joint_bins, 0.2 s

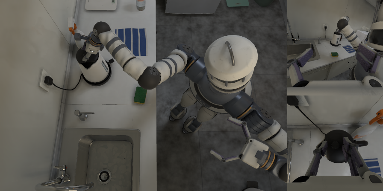R joints 142 -8 -96 101 81 -72 128, 364 -569 254, 35 -40 -85, -74 -68 1, 46. L joints 148 88 101 134 156 47 -9, 253 119 402, 22 -96 -20, -93 -26 24, 120. Torso joints 390. Camera 498 -12 1104, -21 -22 -95, -72 70 -1

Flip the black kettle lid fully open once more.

128 128 128 128 128 128 128 32 128 128 128 128 128 128 128 255 128
